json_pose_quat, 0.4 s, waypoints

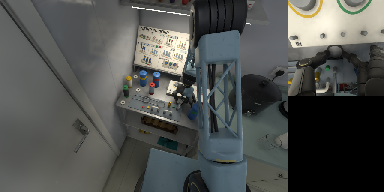R 638 94 834, 0 0 -100, -19 -98 0, 35, tips 0 -30 176, 30 108 170, 0 28 178, -30 108 170. Base. Camera 11 222 1674, 57 15 -81, 25 -97 0
{"arm": {"position": [0.638, 0.094, 0.834], "rotation": [0.000, -0.995, 0.096, 0.001], "gripper": 0.035, "thumb": [0.000, -0.030, 0.176], "index": [0.030, 0.108, 0.170], "middle": [0.000, 0.028, 0.178], "ring": [-0.030, 0.108, 0.170]}, "base": [0.000, 0.000, 0.000]}

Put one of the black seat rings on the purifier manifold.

{"arm": {"position": [0.646, 0.090, 0.890], "rotation": [0.001, -0.993, 0.117, 0.001], "gripper": 0.020, "thumb": [0.000, -0.023, 0.174], "index": [0.030, 0.105, 0.172], "middle": [0.000, 0.017, 0.175], "ring": [-0.030, 0.105, 0.172]}}
